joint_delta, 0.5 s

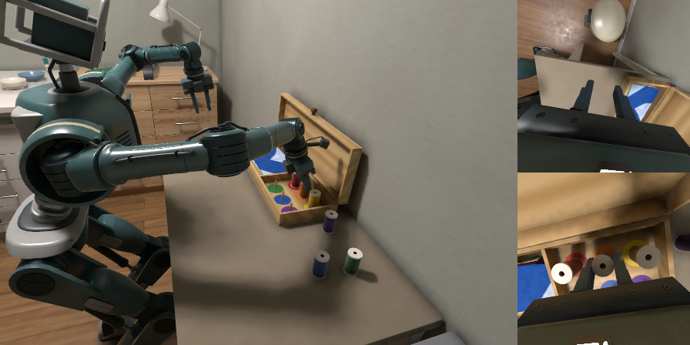R joints 102 22 -110 70 -89 66 -131, 634 -132 848, 34 0 -94, 1 -100 1, 31. L joints 131 70 -110 121 104 -93 -41, 385 301 968, 17 0 -98, 98 0 17, 36. Torso joints 264. Base. Camera 230 -833 1354, 29 81 -51, 95 -30 5

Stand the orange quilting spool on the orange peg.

R499500499501499498501511 B500500500
